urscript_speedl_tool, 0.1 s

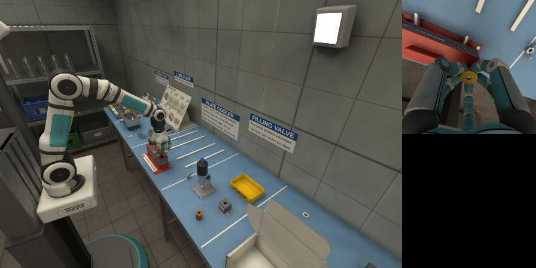R -230 669 918, 0 100 0, 6 0 -100, 24, tips 0 -19 144, 19 -6 145, 12 16 145, -12 16 145, -19 -7 145. Base. Camera 786, 0 51 86, 100 0 0

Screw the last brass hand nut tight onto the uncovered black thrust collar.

speedl(in_tool([-0.004, 0.009, 0.001, -0.04, -0.03, 1.95]), a=5)
rq_move(240)
set_thumb([0.000, -0.089, 0.050])
set_index([0.130, -0.039, 0.090])
set_middle([0.090, 0.101, 0.090])
set_ring([-0.081, 0.111, 0.100])
set_little([-0.130, -0.059, 0.090])
set_base([0.000, 0.000, 0.00])
